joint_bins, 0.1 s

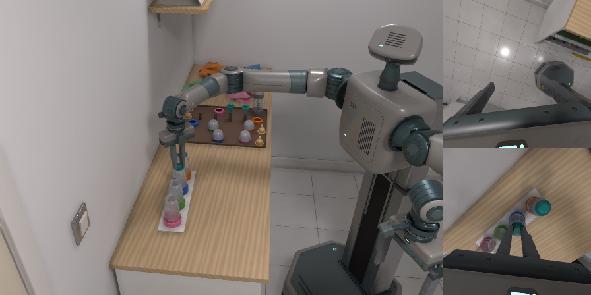R joints 87 34 -84 71 -94 93 -68, 734 -278 144, 0 0 -100, -97 -26 0, 22. L joints 10 104 1 115 108 -94 24, 405 548 291, 0 0 -100, 0 -100 0, 128. Torso joints 741. Base. Camera 1032 979 1111, -29 -77 -57, -94 35 1

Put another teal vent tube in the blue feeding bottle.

127 128 128 128 128 127 128 37 127 128 128 128 128 128 128 255 128 128 128 128
